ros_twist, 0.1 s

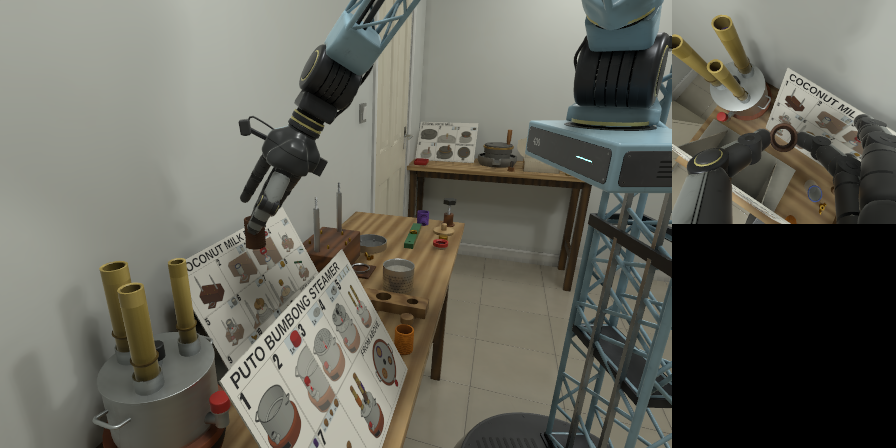R 759 176 361, 49 8 -87, 17 -99 1, 31, tips 0 -29 175, 30 99 175, 0 25 178, -30 95 176. Base. Camera 581 897 605, 4 -94 -34, -100 -4 -1

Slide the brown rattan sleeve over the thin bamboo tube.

twist: {linear: {x: 0.087, y: 0.183, z: 0.121}, angular: {x: 0.02, y: -0.04, z: 0.18}}
gripper: {position: 0.016}
thumb: {thumb_x: 0.000, thumb_y: 0.000, thumb_z: 0.000}
index: {index_x: 0.000, index_y: 0.000, index_z: 0.000}
middle: {middle_x: 0.000, middle_y: 0.000, middle_z: 0.000}
ring: {ring_x: 0.000, ring_y: 0.000, ring_z: 0.000}
cmd_vel: {linear: {x: 0.000, y: 0.000}, angular: {z: 0.00}}
